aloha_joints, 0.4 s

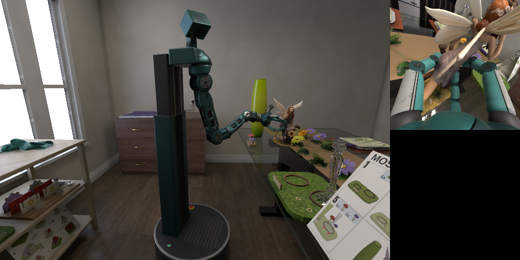R joints -46 10 111 -40 -45 135, 552 223 205, 91 -36 -20, -39 -92 -8, 37, tips 0 -39 158, 18 10 152, -18 10 152. Torso joints 597. Base. Camera 415 -1021 458, -34 91 -24, 94 34 -2
[-0.800, 0.176, 1.936, -0.704, -0.790, 2.360, 0.25, 0.000, -0.039, 0.158, 0.018, 0.010, 0.152, -0.018, 0.010, 0.152, 0.597, 0.000, 0.000, 0.000]

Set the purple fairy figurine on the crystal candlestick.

[-0.672, 0.238, 2.018, -0.717, -0.939, 2.306, 0.15, 0.000, -0.021, 0.155, 0.014, 0.008, 0.150, -0.013, 0.007, 0.150, 0.597, 0.000, 0.000, 0.000]
